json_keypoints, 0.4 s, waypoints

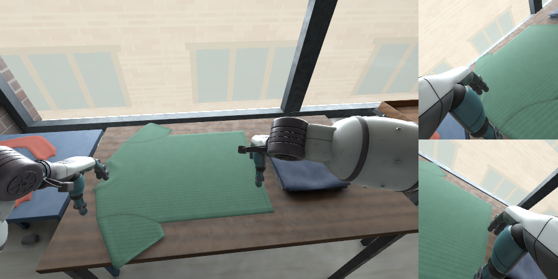R 627 -209 969, 0 0 -100, 99 -15 0, 101, tips 22 -2 153, 30 118 155, 6 120 154. L 578 315 966, 0 0 -100, -99 15 0, 102, tips 21 2 154, 30 -119 155, 6 -122 154. Base. Head -5 40. Camera 189 -7 1474, 76 -7 -64, -9 -100 0
{"right": {"points": [627.0, -208.8, 1088.9, 567.0, -200.2, 969.0, 686.7, -217.9, 968.9], "thumb": [21.6, -2.4, 153.5], "index": [29.8, 118.3, 154.8], "middle": [5.9, 119.6, 154.4]}, "left": {"points": [577.2, 314.4, 1086.3, 517.3, 323.5, 966.1, 637.9, 305.6, 966.5], "thumb": [21.4, 1.6, 154.2], "index": [29.8, -119.1, 155.1], "middle": [5.9, -122.2, 154.4]}, "base": [0.0, 0.0, 0.000], "head": [-0.088, 0.699]}

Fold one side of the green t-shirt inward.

{"right": {"points": [611.2, -224.0, 1064.0, 555.4, -219.5, 944.1, 666.8, -229.6, 944.0], "thumb": [21.5, 2.5, 153.2], "index": [29.8, 112.1, 155.0], "middle": [5.9, 113.7, 154.4]}, "left": {"points": [543.7, 294.5, 1065.8, 489.2, 300.2, 945.5, 599.7, 289.1, 946.2], "thumb": [21.4, -2.6, 153.2], "index": [29.8, -112.2, 154.6], "middle": [5.9, -113.4, 154.4]}, "base": [-0.1, 0.2, 0.000]}
